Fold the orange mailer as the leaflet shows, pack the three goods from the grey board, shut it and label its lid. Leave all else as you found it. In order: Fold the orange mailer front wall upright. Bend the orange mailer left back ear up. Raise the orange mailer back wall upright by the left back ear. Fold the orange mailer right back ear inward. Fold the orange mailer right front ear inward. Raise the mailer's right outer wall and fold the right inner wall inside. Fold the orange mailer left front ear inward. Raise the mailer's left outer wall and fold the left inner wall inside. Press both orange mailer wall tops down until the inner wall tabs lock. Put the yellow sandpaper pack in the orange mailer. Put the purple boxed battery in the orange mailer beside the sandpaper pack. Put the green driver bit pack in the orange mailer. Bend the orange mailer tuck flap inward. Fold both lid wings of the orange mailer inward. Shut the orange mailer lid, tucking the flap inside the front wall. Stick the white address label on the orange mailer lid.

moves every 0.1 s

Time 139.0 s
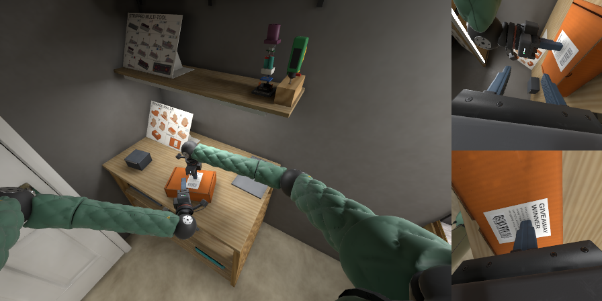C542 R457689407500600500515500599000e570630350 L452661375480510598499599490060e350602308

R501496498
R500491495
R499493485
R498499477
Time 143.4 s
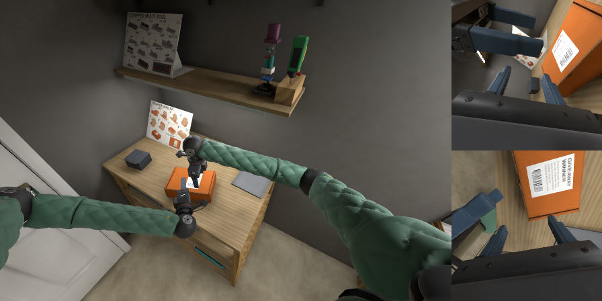C542 R468662381500600501515499599080e588628348 L451661376480509598499599490060e350602308

done
